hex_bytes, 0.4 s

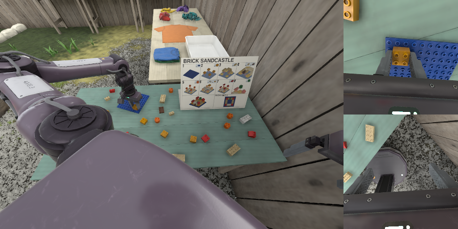R 376 328 56, 0 100 0, 77 0 -63, 110. L -230 570 454, 0 100 0, -95 0 32, 33. Base. Head 39 55. Camera 596, 0 82 57, 100 0 0

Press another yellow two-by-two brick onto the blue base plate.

8008008008008008000007FD7F67A8800800800969800800800800800
